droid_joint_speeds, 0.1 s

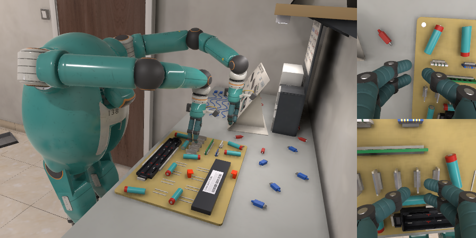R joints 102 11 -87 71 -83 81 -12, 418 111 64, -1 -7 -100, 3 -100 7, 18, tips 0 -17 145, 12 18 146, -12 18 146. L joints 98 57 -91 82 -79 80 -47, 533 238 116, 0 7 -100, 0 -100 -7, 14, tips 0 16 145, 12 -15 146, -12 -15 146. Torso joints 486. Base. Camera 680 -846 550, -31 87 -38, 93 35 6

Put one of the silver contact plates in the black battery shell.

[0.00, -0.37, -0.01, -0.53, 0.02, 0.03, -0.10, 0.94, 0.000, 0.000, 0.000, 0.000, -0.011, 0.004, 0.000, -0.011, 0.005, -0.18, -0.27, -0.03, -0.43, -0.10, -0.15, -0.22, 0.89, 0.000, 0.000, 0.000, 0.000, 0.000, 0.000, 0.000, 0.000, 0.000, 0.000, 0.000, 0.000, 0.00]
